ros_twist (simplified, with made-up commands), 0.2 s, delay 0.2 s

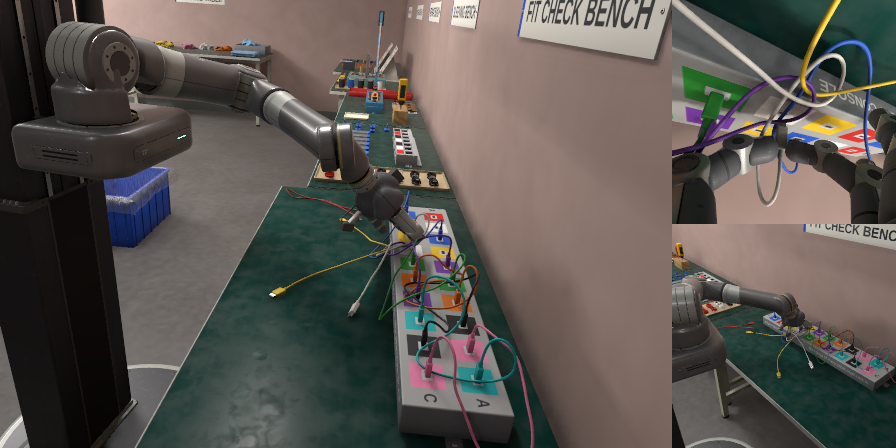R 636 219 838, 55 41 -73, -60 80 -1, 6, tips 0 -18 161, 30 94 177, 0 11 160, -30 94 177. Base. Camera 689 -799 1280, -20 90 -39, 97 24 6

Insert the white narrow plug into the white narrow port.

twist: {linear: {x: 0.000, y: 0.000, z: 0.000}, angular: {x: 0.00, y: 0.00, z: 0.00}}
gripper: {position: 0.000}
thumb: {thumb_x: 0.000, thumb_y: 0.000, thumb_z: 0.000}
index: {index_x: 0.000, index_y: 0.000, index_z: 0.000}
middle: {middle_x: 0.000, middle_y: 0.000, middle_z: 0.000}
ring: {ring_x: 0.000, ring_y: 0.000, ring_z: 0.000}
cmd_vel: {linear: {x: 0.000, y: 0.000}, angular: {z: 0.00}}
